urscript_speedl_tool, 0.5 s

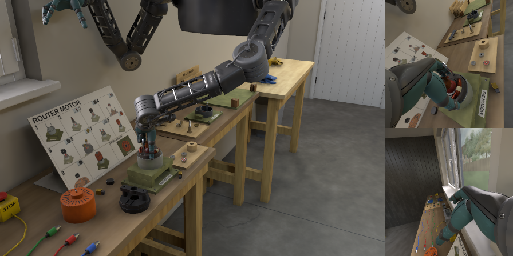R -412 147 1219, 19 66 -72, -82 -29 -49, 96, tips 15 -12 123, 21 106 124, 4 106 125, -13 107 122. L -159 590 1154, 0 100 0, 28 0 -96, 77, tips 16 -1 124, 24 -94 126, 6 -94 125, -11 -43 56. Base. Camera 1548, 0 40 92, 100 1 0

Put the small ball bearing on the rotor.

speedl(in_tool([0.000, 0.000, 0.000, 0.00, 0.00, 0.00]), a=5) # right
rq_move(0) # right
set_thumb([0.000, 0.000, 0.000]) # right
set_index([0.000, 0.000, 0.000]) # right
set_middle([0.000, 0.000, 0.000]) # right
set_ring([0.000, 0.000, 0.000]) # right
speedl(in_tool([0.000, 0.001, 0.000, 0.00, 0.00, 0.00]), a=5) # left
rq_move(0) # left
set_thumb([-0.001, 0.027, -0.002]) # left
set_index([-0.002, -0.021, -0.003]) # left
set_middle([0.000, -0.023, 0.000]) # left
set_ring([0.001, 0.007, 0.016]) # left
set_base([0.000, 0.000, 0.000])
